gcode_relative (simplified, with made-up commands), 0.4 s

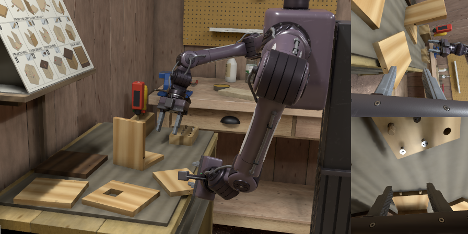R 481 -232 83, 14 48 -87, -96 28 0, 60. L 296 193 87, 51 -82 -27, -13 -38 92, 46. Base. Camera 81 1446 595, 21 -94 -26, -98 -22 2

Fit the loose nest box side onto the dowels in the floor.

T2 G91 G1 X-27.6 Y-3.6 Z-54.1 A-17.7 B5.8 C3.3 S45.5
